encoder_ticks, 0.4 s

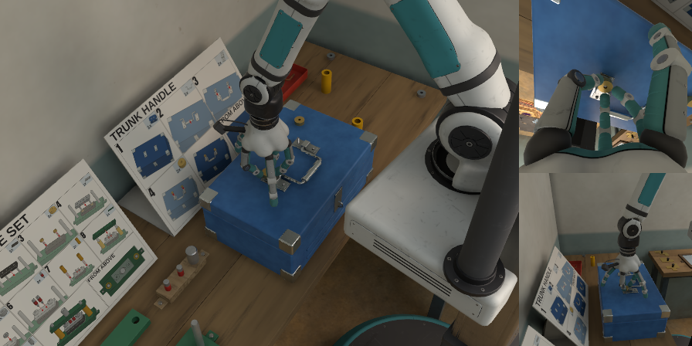R joints -14 30 127 1 23 124, 454 103 184, 0 0 -100, -35 -94 0, 22, tips 0 -19 147, 89 -29 145, 11 16 146, -13 15 146, -89 -29 145. Torso joints 861. Base. Camera -197 744 1213, 48 -45 -75, -73 -68 -5
1885,2391,3491,2055,2307,3464,22,0,-19,147,89,-29,145,11,16,146,-13,15,146,-89,-29,145,861,0,0,2048

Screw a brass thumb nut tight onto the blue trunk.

1884,2392,3490,2051,2311,2925,29,0,-23,146,103,-34,137,13,19,146,-13,17,146,-103,-33,137,860,0,0,2048
